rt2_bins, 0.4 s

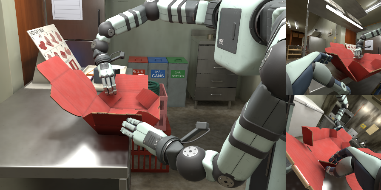R 470 -215 915, -21 14 -97, 0 99 14, 13, tips 13 26 104, 18 52 105, 3 52 105, -11 50 102. L 398 160 922, -3 -92 -39, -86 22 -46, 81, tips 13 12 102, 18 -91 103, 4 -91 104, -11 -92 101. Base. Camera 499 829 1244, -13 -94 -31, -99 13 2

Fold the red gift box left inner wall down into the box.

0 121 131 126 127 121 125 247 128 130 128 128 124 128 128 124 128 128 124 128 125 114 128 130 115 132 0 128 130 127 128 126 126 128 126 127 128 126 127 128 128 128
